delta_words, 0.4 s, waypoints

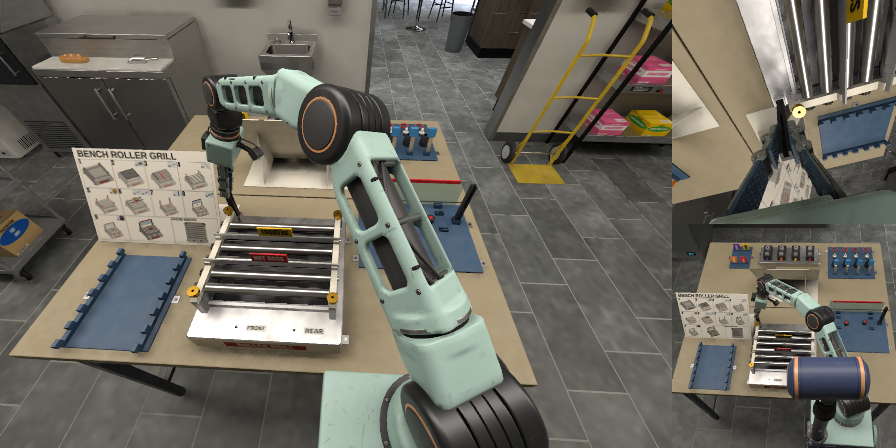R -311 515 568, -29 96 2, -6 0 -100, 15. Base. Head 3 50. Camera 717, 0 76 65, 100 0 0

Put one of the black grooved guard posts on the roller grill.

R down 8 close 7 B500500500
